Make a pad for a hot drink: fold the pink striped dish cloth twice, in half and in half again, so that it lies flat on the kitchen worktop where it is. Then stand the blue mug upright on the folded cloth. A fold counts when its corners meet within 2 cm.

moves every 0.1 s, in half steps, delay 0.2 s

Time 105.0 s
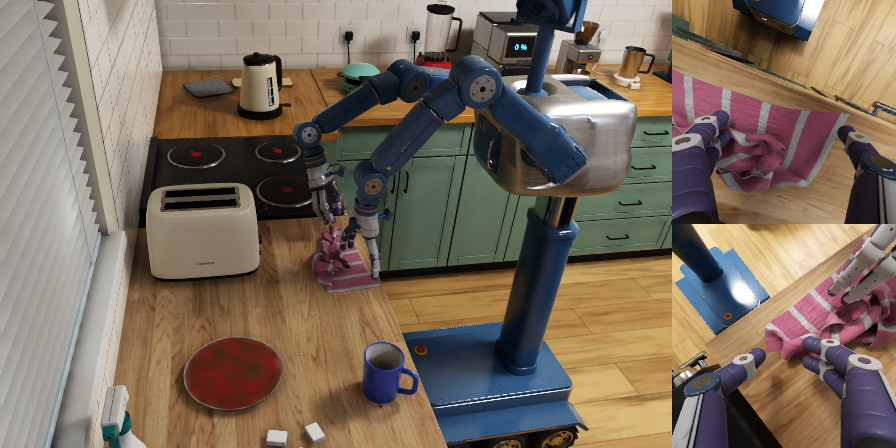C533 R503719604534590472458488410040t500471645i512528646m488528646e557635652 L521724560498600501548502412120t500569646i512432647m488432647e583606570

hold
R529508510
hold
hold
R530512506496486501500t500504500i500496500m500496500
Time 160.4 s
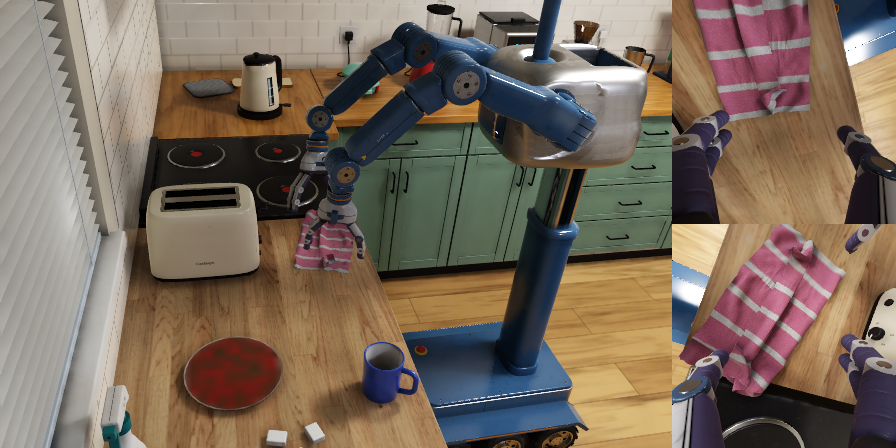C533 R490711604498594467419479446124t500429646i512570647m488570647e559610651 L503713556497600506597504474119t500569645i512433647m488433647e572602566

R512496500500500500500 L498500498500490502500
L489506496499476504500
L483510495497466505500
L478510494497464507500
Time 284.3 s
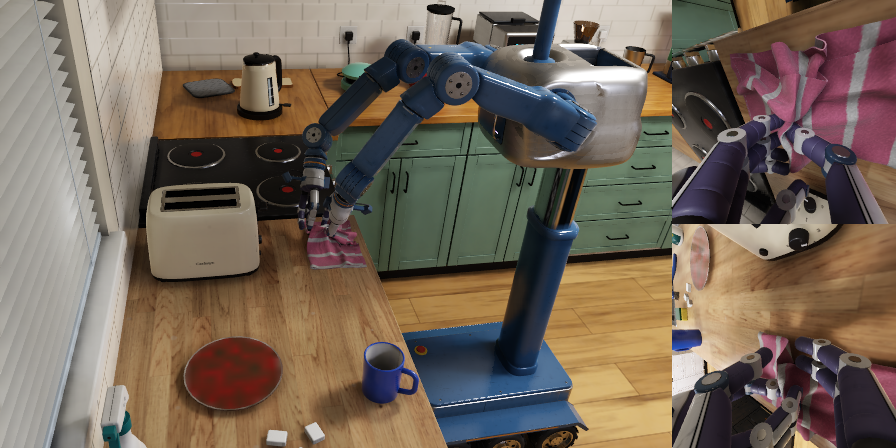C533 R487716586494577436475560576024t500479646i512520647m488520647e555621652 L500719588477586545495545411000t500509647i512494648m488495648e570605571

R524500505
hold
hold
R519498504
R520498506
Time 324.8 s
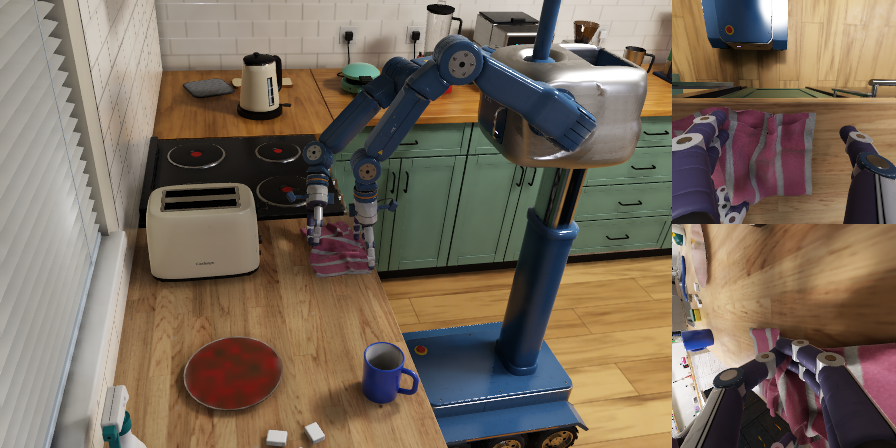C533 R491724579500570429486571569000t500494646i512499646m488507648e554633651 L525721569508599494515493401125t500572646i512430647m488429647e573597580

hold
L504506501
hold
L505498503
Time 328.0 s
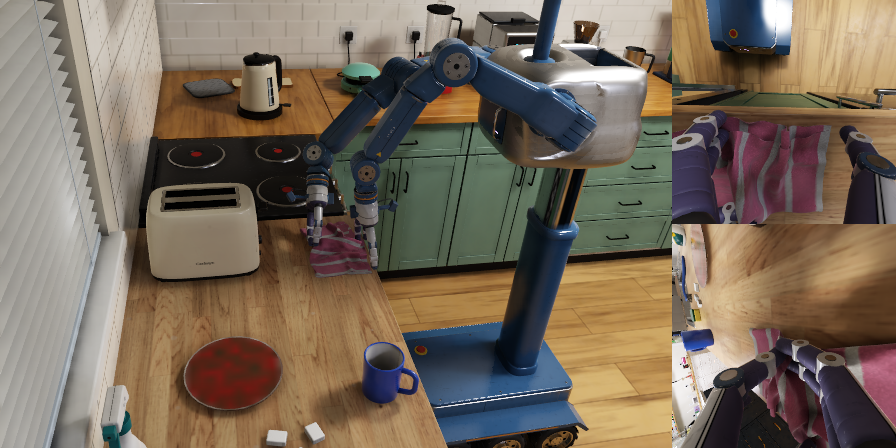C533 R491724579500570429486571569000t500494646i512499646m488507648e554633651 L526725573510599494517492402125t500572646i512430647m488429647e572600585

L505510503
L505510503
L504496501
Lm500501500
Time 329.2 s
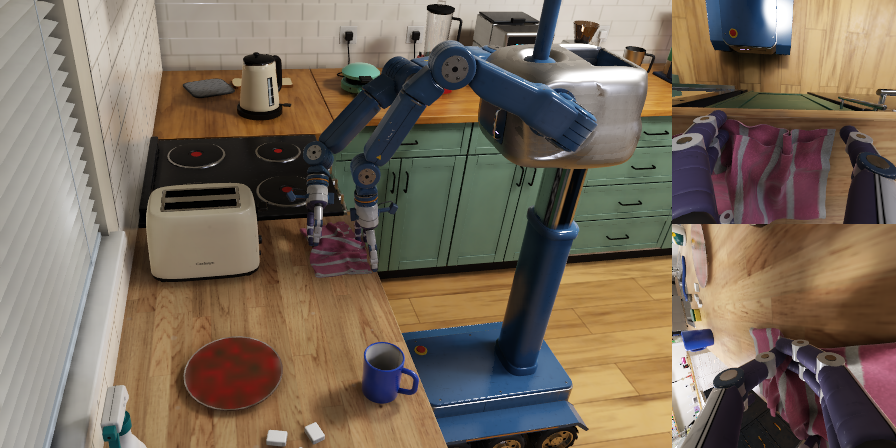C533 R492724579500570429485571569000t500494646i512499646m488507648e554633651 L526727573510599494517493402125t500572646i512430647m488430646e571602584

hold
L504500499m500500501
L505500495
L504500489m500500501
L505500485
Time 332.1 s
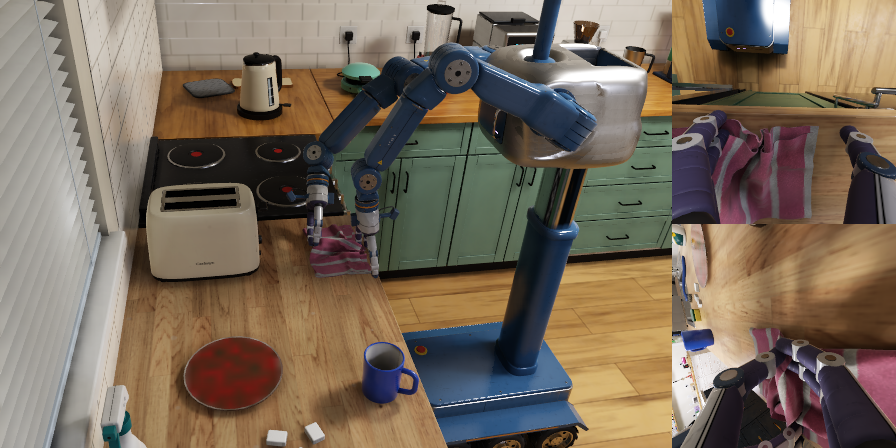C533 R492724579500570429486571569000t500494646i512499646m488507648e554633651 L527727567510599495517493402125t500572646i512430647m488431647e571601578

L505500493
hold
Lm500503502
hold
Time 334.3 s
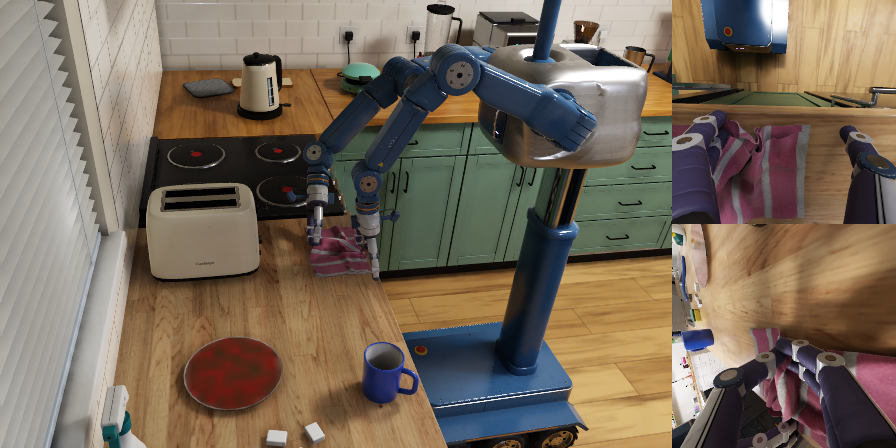C533 R492724579500570429486571569000t500494646i512499646m488507648e554633651 L527728565510599495517493402125t500572646i512430647m488430646e571601576

hold
hold
Lm500499500
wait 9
R524498507 L504502509m500501501
R528498508 L506502517
R532498508501498496500 L508502527
R532498508503498493500 L510502531
R531496510503498493500 L513502532
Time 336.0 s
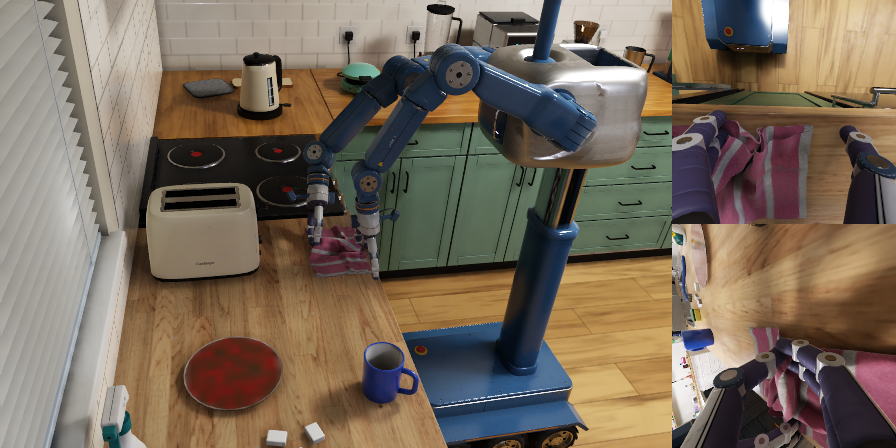C533 R492724580500570429486570570000t500494646i512499646m488507648e554632651 L527728566510599495517493402125t500572646i512430647m488429647e571601577

R531496510503496493500 L514502528
R530496508 L515502523
R530498508501498496500 L516502519
R528498507501498496500 L513502514
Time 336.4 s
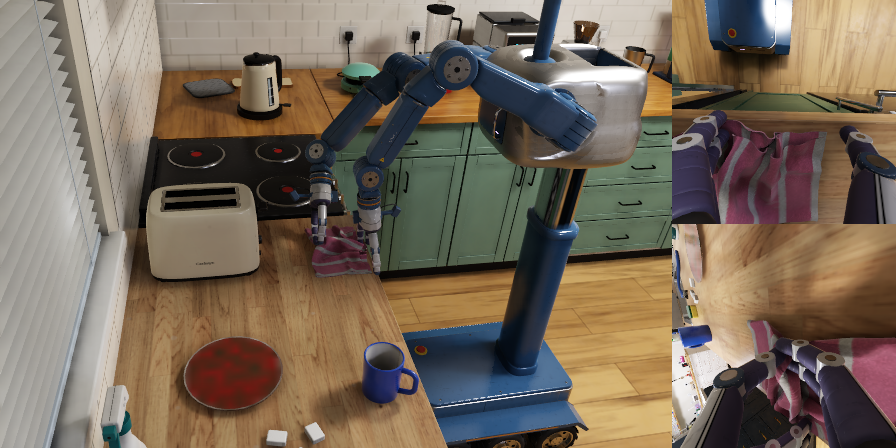C533 R495723581503572430487569571000t500494646i512499646m488507648e554630651 L528727571510599495517493402125t500572646i512430647m488430647e572600582

L512502510
Lm500500499
hold
L505502505
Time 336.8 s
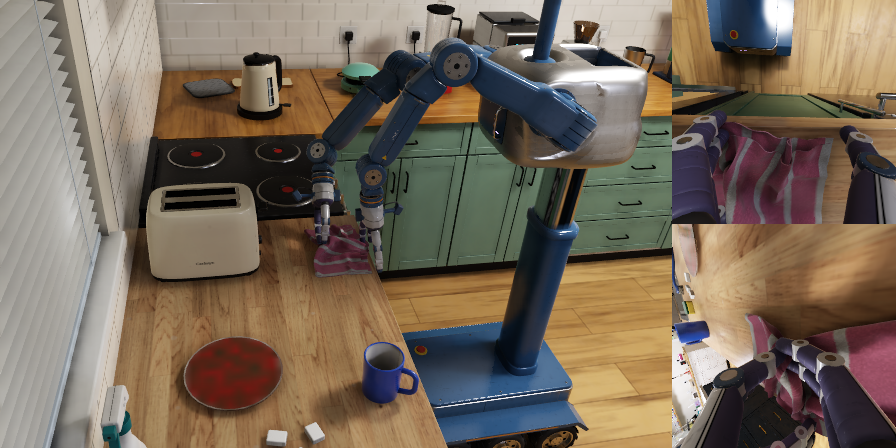C533 R497724581505573432487568572000t500494646i512499646m488507648e555628650 L530727573510599495517493402125t500572646i512430647m488429647e572600585

R517496503
Lm500501501
hold
L505498505t500494500i500505500m500508501
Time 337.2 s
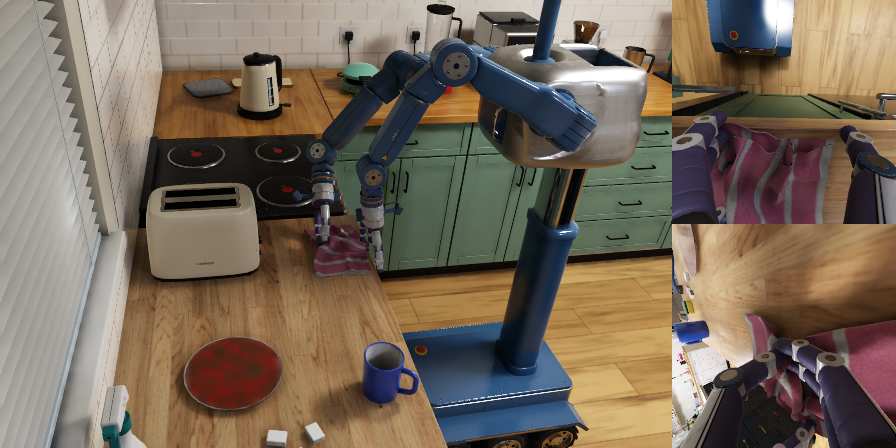C533 R497724581506573432488568572000t500494646i512499646m488507648e555628650 L530728574510599495517493402125t500572646i512430647m488429646e572600585

L505480505t500488500i500511500m500513501
L507462505500498500500i500511500
L507458505502490502500t500491500i500510500m500512500
L509466506506482501500t500494500i500510500m500511500
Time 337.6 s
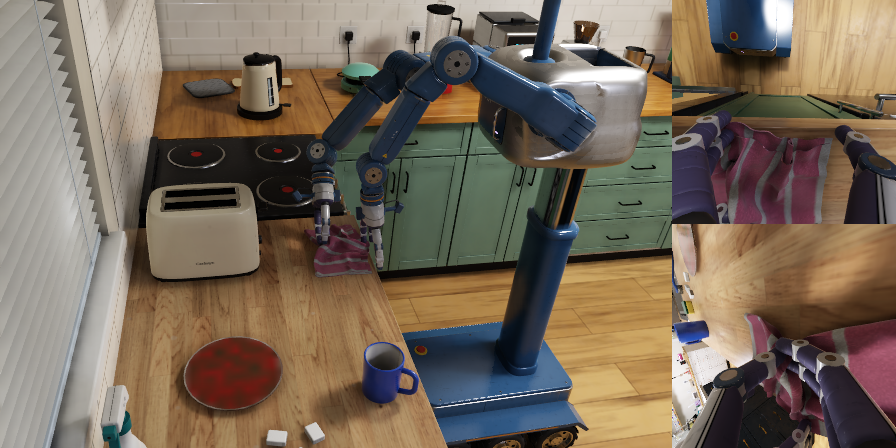C533 R497724582506573432488568572000t500494646i512499646m488507648e555628650 L530724574510599495518493402106t500562646i512439647m488440647e574597586

L511476506509474502500t500495500i500510500m500511500
L511486506511470502500t500495500i500510500m500511500
L509490506511468504500t500493500i500510500m500511500
L509490506511466504500t500492500i500511500m500511500
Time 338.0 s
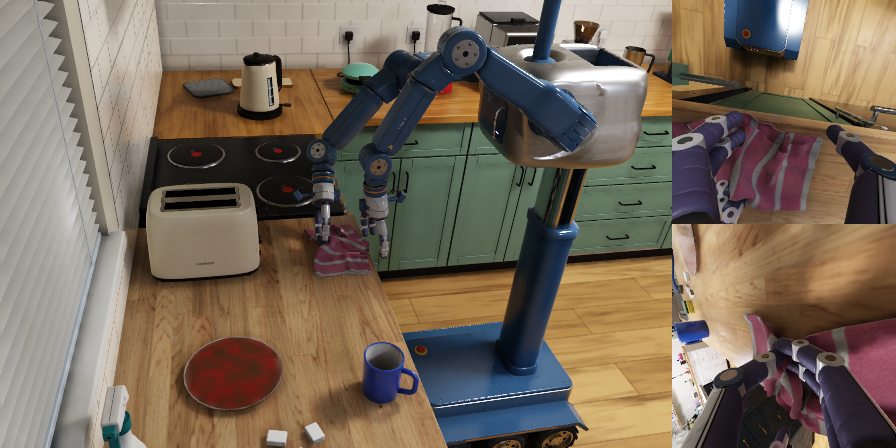C533 R497724582506573432488568572000t500494646i512499646m488507648e555628650 L532719574509600501534498406087t500555646i512450647m488452647e576593584

L511490506511466504500t500492500i500511500m500512500
L514490507511468502500t500492500i500511500m500512500
L514490507511468502500t500492500i500512500m500510500
L512492508511468504500t500491499i500505499m500505499
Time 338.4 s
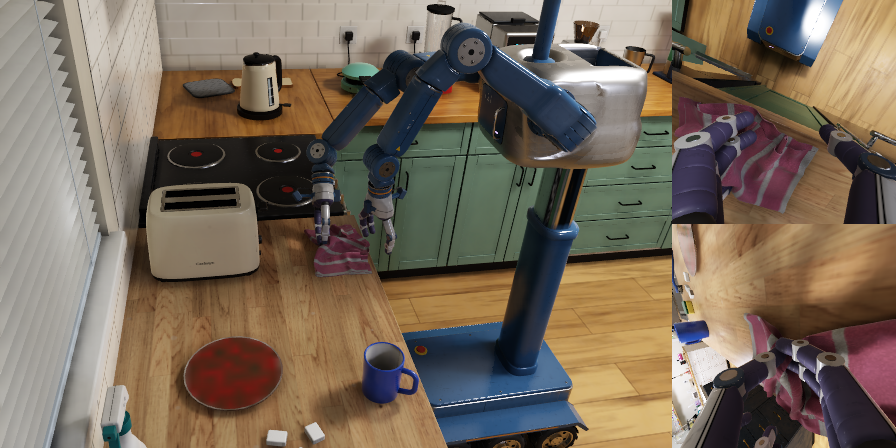C533 R497724582506573432488568572000t500494646i512499646m488507648e555628650 L533718575505599509554505416068t500548646i512461647m488463647e577590580

L512494508511466504500t500490499i500506499m500504499
L510494508511468504500t500488500i500504500m500502500
L507496507511468506500t500499500i500502500m500502500
L507498507513468505500t500496499i500506499m500505499
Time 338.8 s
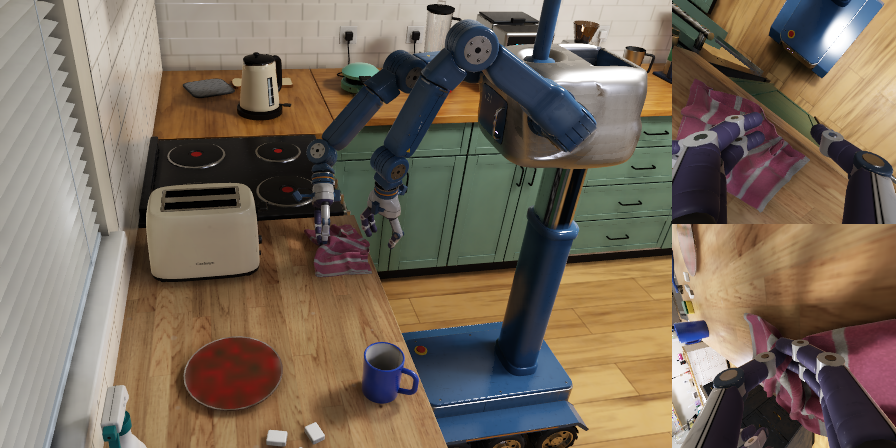C533 R497724582506573432488568572000t500494646i512499646m488507648e555628650 L534716576500599517572512432050t500537645i512469646m488471646e579588577

L507500507513468505500t500498500i500501500m500501500
L509500506511468506500t500491498i500504499m500504499
L509500506511468506500t500496501i500499501m500498501
L508500509514468507500t500497500i500502500m500501500
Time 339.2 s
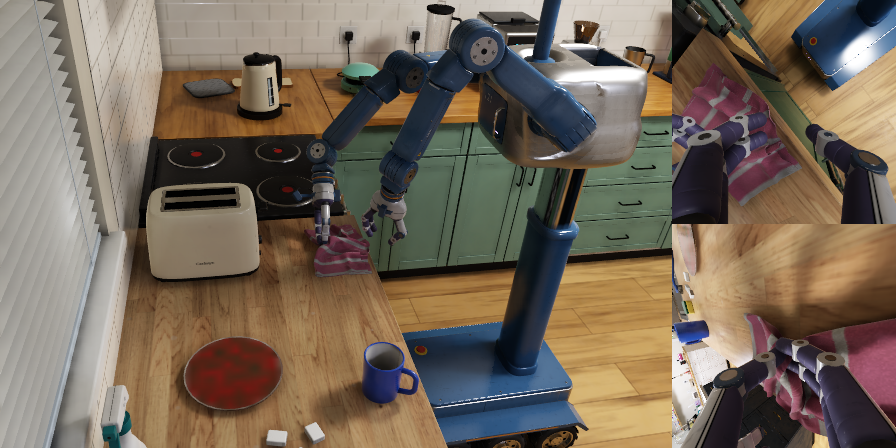C533 R497724581506573432488568572000t500494646i512499646m488507648e555628650 L535716577490596525587520454040t500531645i512473646m488474646e581586571

L508502511514470507500t500501501i500498501m500497501
L508504511514470509500i500499500
L509506514513472514500
L508510517512474520500m500499500
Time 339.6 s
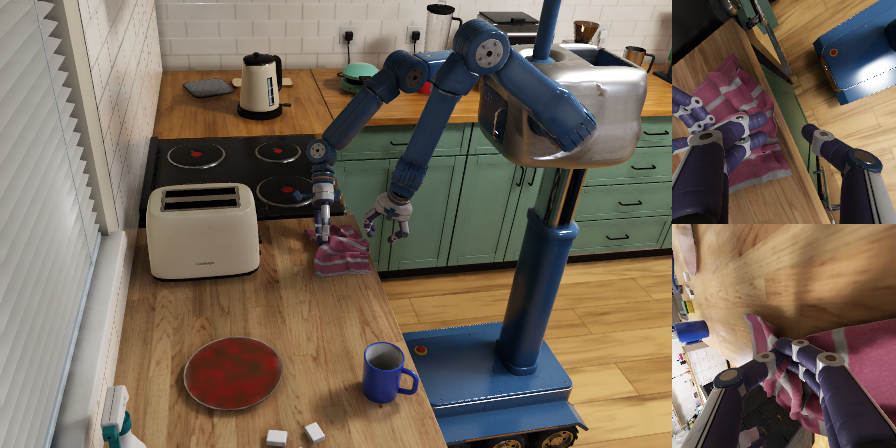C533 R497724582506573432488568572000t500494646i512499646m488507648e555628650 L535716578479593531593528477038t500529645i512473647m488473647e582586566

L504514520513476524500
L500516518513476526500
L497516515512478526500
L495518513510478527500
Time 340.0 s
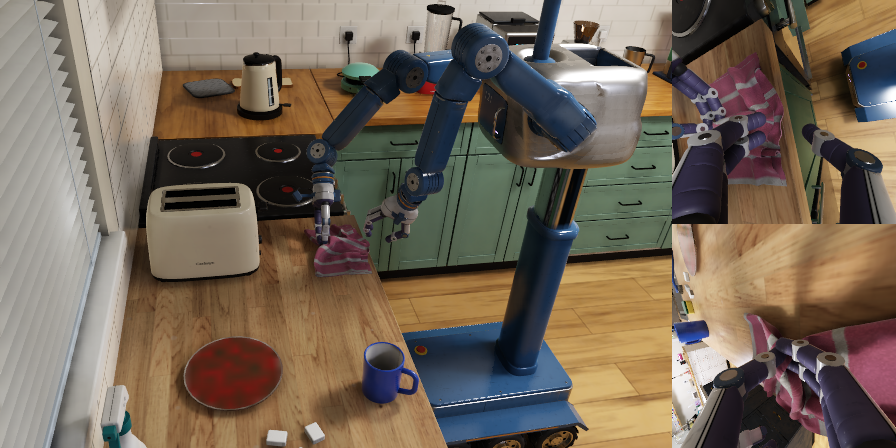C533 R497724582506573432488568572000t500494646i512499646m488507648e555628650 L534718581463587533591541494039t500529646i512472647m488472647e581587565

L493524514506480527500
L493530514502486528500
L494530509497490525500
L495526505496494519500
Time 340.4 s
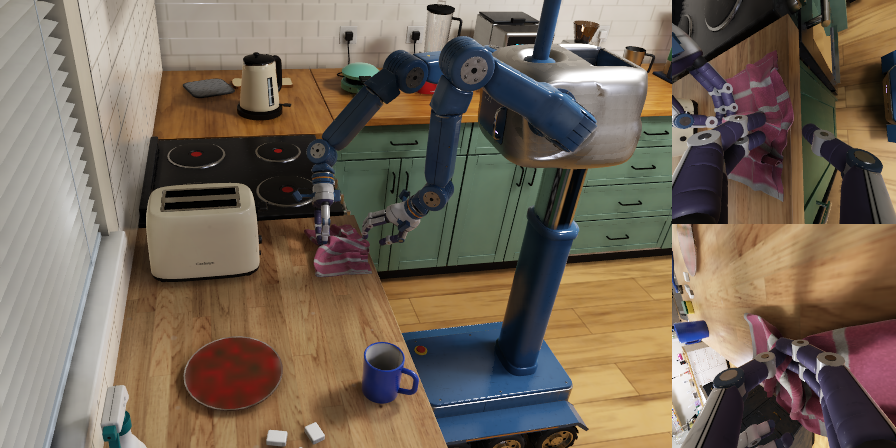C533 R497724581506573432488568572000t500494646i512499646m488507648e555628650 L531723583443576530581557509040t500529646i512472647m488472647e576595568

L499516504
hold
L504498501500500502500
hold
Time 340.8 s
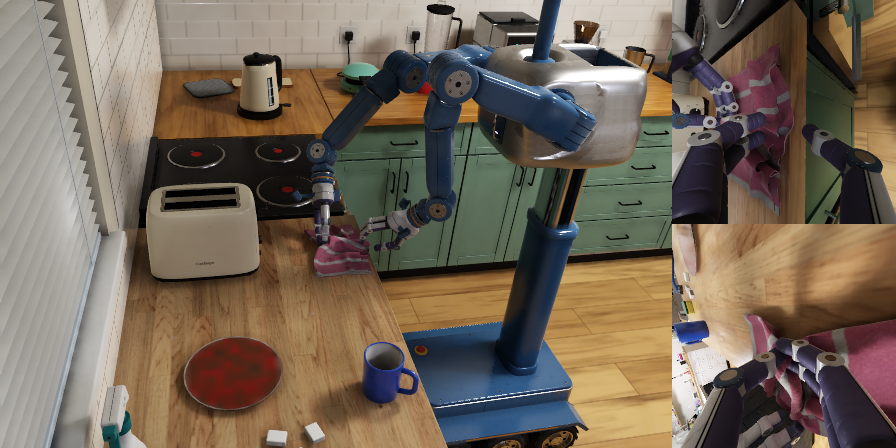C533 R497724582506573432488568572000t500494646i512499646m488507648e555628650 L530727584434570526574566511040t500529646i512472647m488472647e570605572

hold
Lt500506500i500494500m500494500
L500500502t500507500i500493500m500493500
L496500503
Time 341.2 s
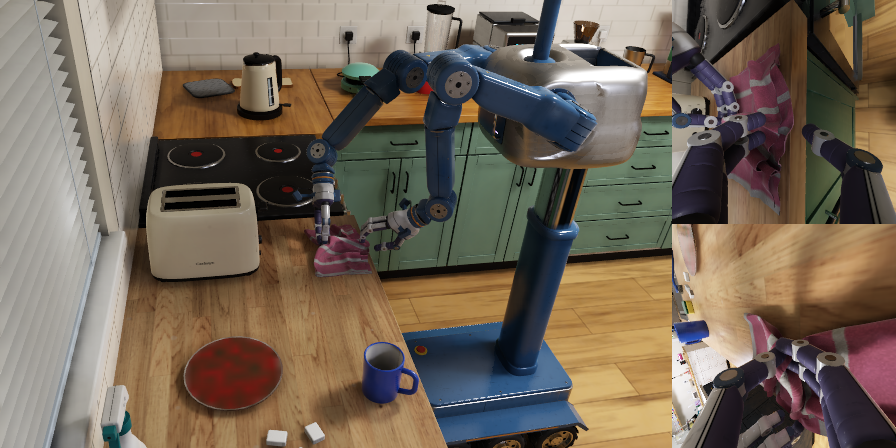C533 R497724582506573432488568572000t500494646i512499646m488507648e555628650 L530727584433570526574567511041t500530646i512472647m488471647e570605572

L496500503
L496500503
L495500503
L495498503
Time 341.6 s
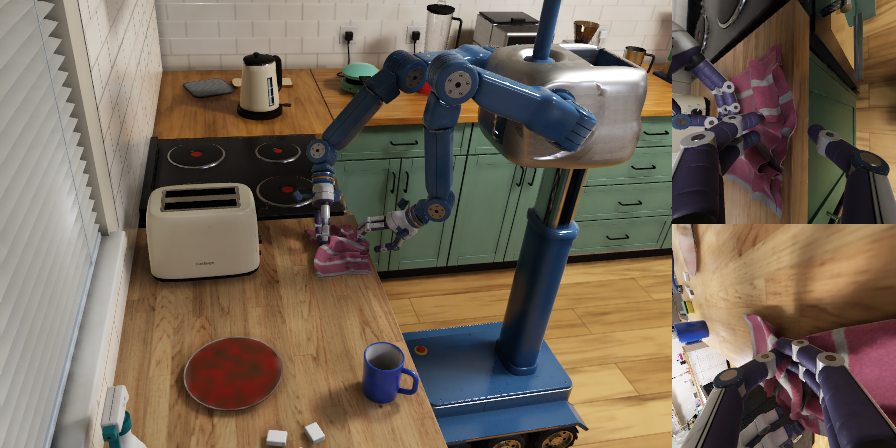C533 R497724582506573432488568572000t500494646i512499646m488507648e555628650 L528727584433570526574567511053t500535646i512466647m488465647e570605572

L495498503
L495498503
L495500503
L496500503502500500500
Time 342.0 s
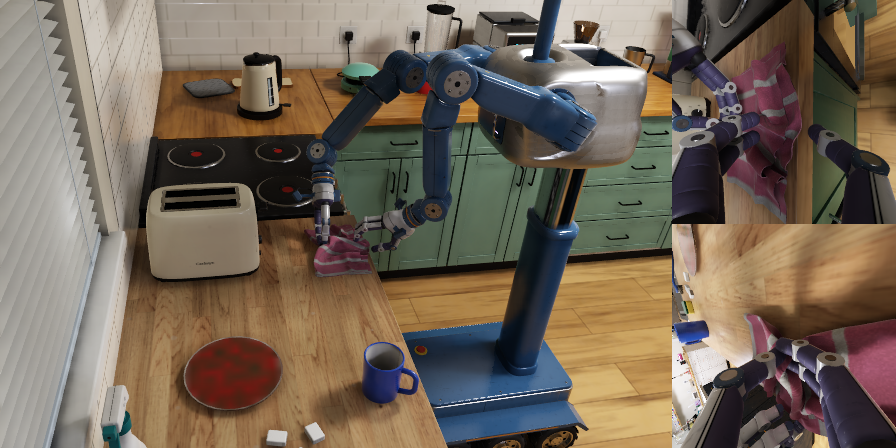C533 R497724582506573432488568572000t500494646i512499646m488507648e555628650 L526727585433570526574567511053t500536646i512466647m488465647e570605573

L498500502
L498498500
hold
L500498502
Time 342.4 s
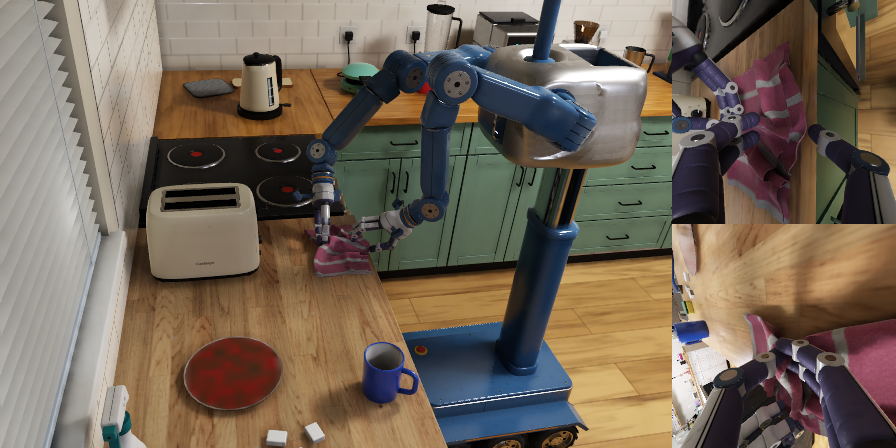C533 R497724582506573432488568572000t500494646i512499646m488507648e555628650 L525727585433570527574566511053t500536646i512466647m488465647e570605573

L500500502
L500500502
L500498502
L500498502
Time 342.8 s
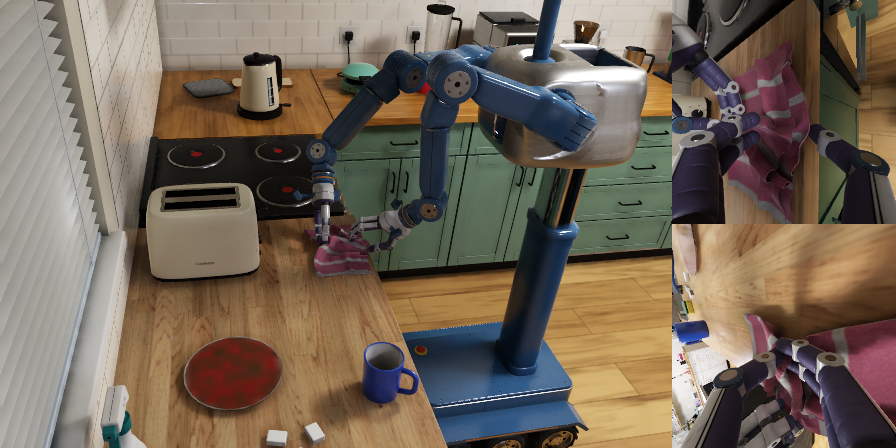C533 R497724582506573432488568572000t500494646i512499646m488507648e555628650 L524727584433570527574566511053t500536646i512466647m488465647e570605573

L500498502
L500500502
hold
hold
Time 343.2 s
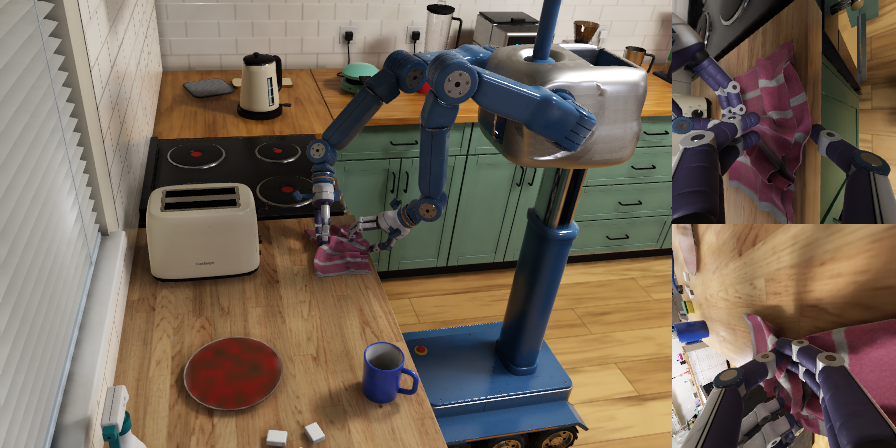C533 R497724582506573432488568572000t500494646i512499646m488507648e555628650 L524727584433570527574566511053t500536646i512466647m488465647e570605573

L504498499
L502498502
hold
hold
hold
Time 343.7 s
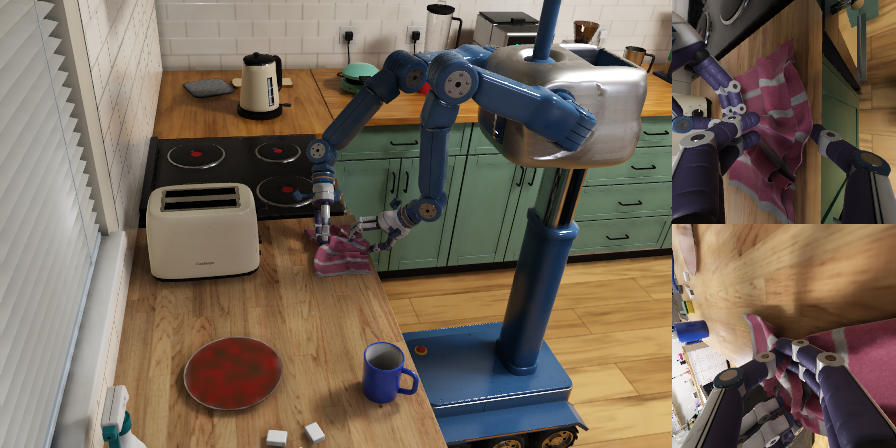C533 R497724582506573432488568572000t500494646i512499646m488507648e555628650 L523727584433570527574566511054t500537646i512466647m488465647e570605573

hold
L505496503
L507492503498500502500
L505490503
L505490503
L503488504t500498500
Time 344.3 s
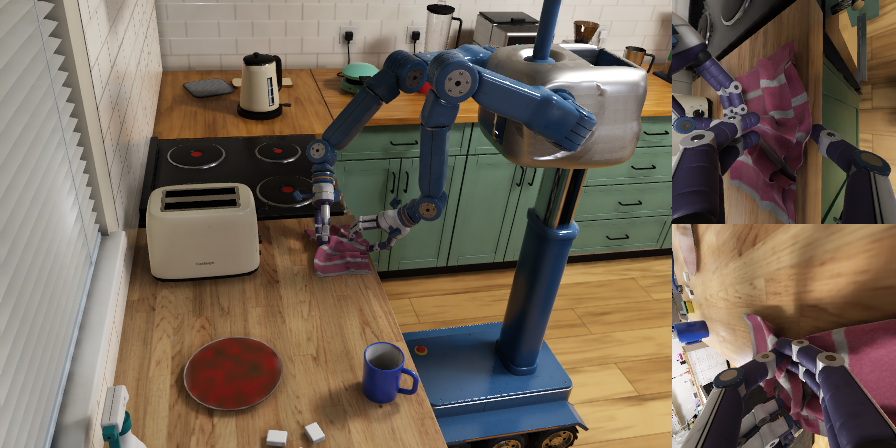C533 R497724582506573432488568572000t500494646i512499646m488507648e555628650 L524727584433569526574567511054t500537646i512466647m488465647e570604573

L500488502
L498490500
L498492498
L496494499
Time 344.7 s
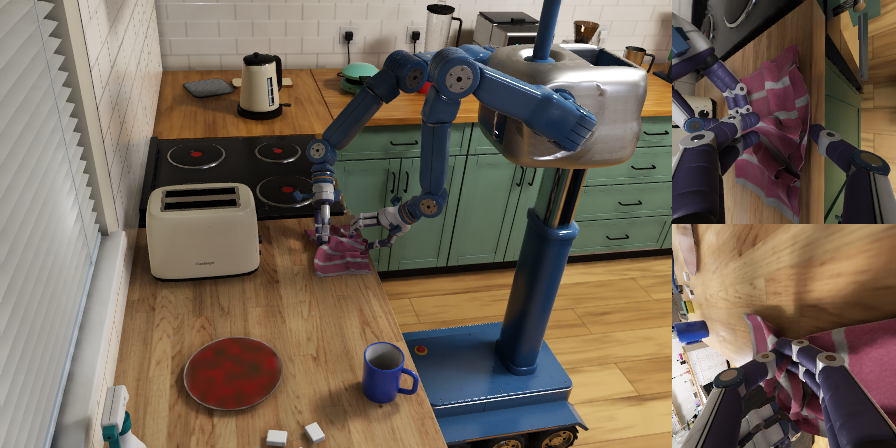C533 R497724582506573432488568572000t500494646i512499646m488507648e555628650 L523724584433569526573567511053t500536646i512466647m488465647e571602574

L492496500t500500499
L489496498
L487498498t500497499
L489500498
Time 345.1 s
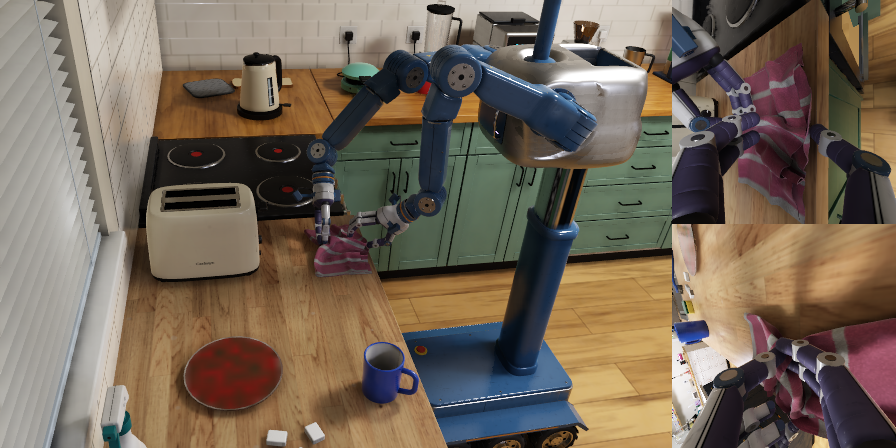C533 R497724582506573432488568572000t500494646i512499646m488507648e555628650 L522723584433570526574567511055t500538646i512466647m488465647e572601574

L491500498500500502500t500493500
Lt500492500
Lt500491500
L494502499t500497500i500506500m500506500
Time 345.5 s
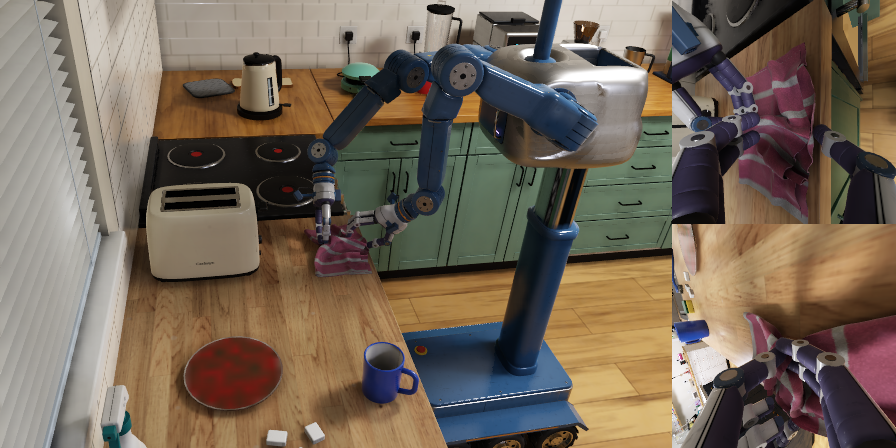C533 R498724582506573432487568572000t500494646i512499646m488507648e555628650 L521723584434570527574566511058t500541645i512466647m488465647e572601573

L500504500t500499500i500512500m500512500
L508508500496500503500t500499500i500512500m500512500
L510510500496500501500t500500501i500512500m500512500
L510508500498500498500t500497500i500501499m500501499
L508506498497500496500t500493500i500503499m500503499
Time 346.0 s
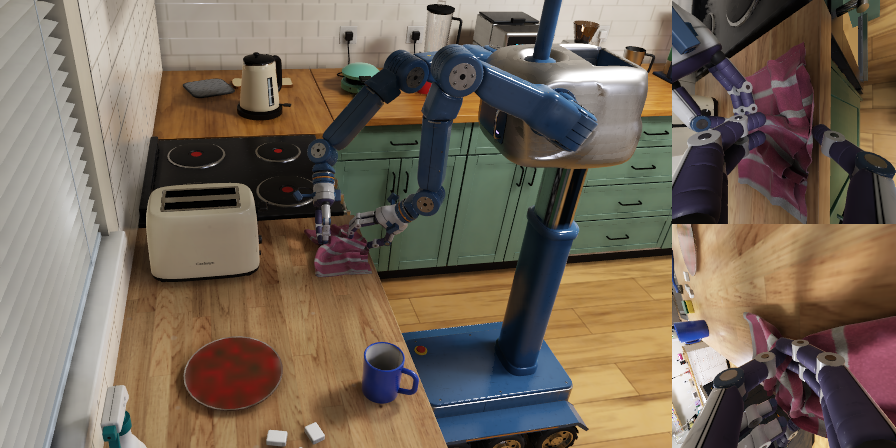C533 R498724582506573432488568572000t500494646i512499646m488507648e555628650 L522723584434570526574566511048t500539645i512474647m488474647e572601573

L506506499497500496500t500491499i500503499m500503499
L504504499499500494500t500491499m500505499
L504504499499500494500t500492499i500505499m500505499
L502504500497500496500t500496500i500503500m500503500
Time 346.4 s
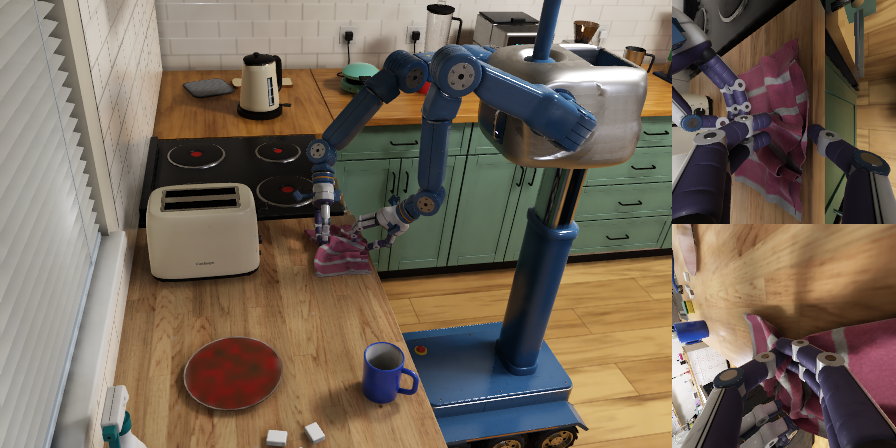C533 R497724582506573432488568572000t500494646i512499646m488507648e555628650 L523725583436572525576564510037t500534645i512479646m488479646e572601574

L502504500497500496500t500496500m500502500
L502504500497500496500t500496500i500502500m500502500
L500504498497500496500i500502500m500502500
L498504498499500496500t500497500i500503500m500503500
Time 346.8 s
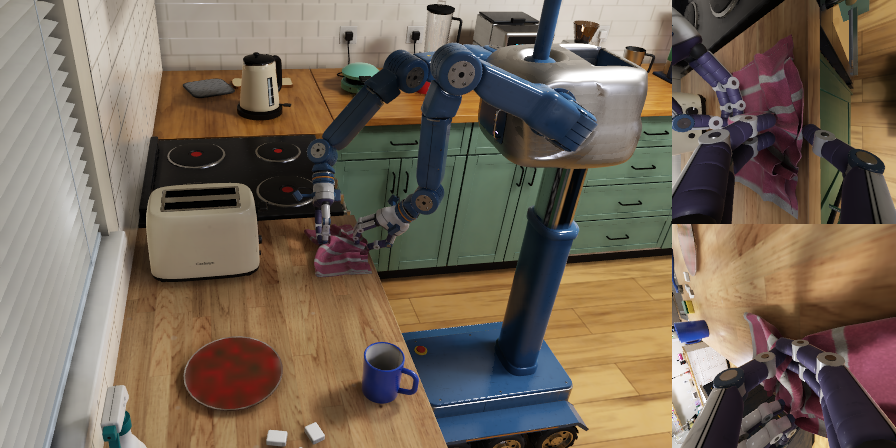C533 R498724582506573432488568572000t500494646i512499646m488507648e555628650 L524726583439575524579561509028t500529645i512483645m488483645e572600575

L496502501499500496500t500497500
Lt500496500i500502500m500502500
Li500502500m500502500
L498502500
